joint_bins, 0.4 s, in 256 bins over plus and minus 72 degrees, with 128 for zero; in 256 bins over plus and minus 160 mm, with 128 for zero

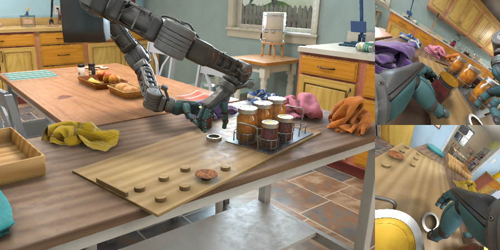R joints 59 52 -84 86 88 -103 -154, 412 -343 59, 0 0 -100, -98 -17 0, 68, tips 15 5 124, 24 88 126, 6 88 126, -10 40 66. L joints 36 3 -100 82 141 68 -8, 420 -199 47, 46 -77 -43, -87 -50 -3, 80, tips 15 1 124, 21 -94 125, 4 -94 126, -12 -95 121. Torso joints 465. Base. Camera -42 -1648 496, 25 92 -30, 97 -26 1

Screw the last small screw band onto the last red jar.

124 124 127 121 125 133 125 182 128 128 128 128 128 128 128 128 128 128 128 128 128 128 128 128 128 128 128 213 128 128 128 128 128 128 128 128 128 128 128 128 128 128 128 128
